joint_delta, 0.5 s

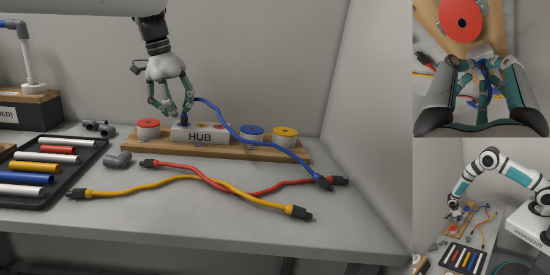R joints -26 58 88 152 -34 -78, 623 204 105, 17 -21 -96, 59 -76 27, 37, tips 0 -28 147, 26 -9 146, 11 24 145, -11 23 146, -26 -8 146. Torso joints 891. Base. Camera 42 -190 321, 82 42 -39, 47 -88 4

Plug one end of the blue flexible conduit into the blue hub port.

R461457588456506469502t500499500i500500500m504499501r496500501l500500500 B500500500
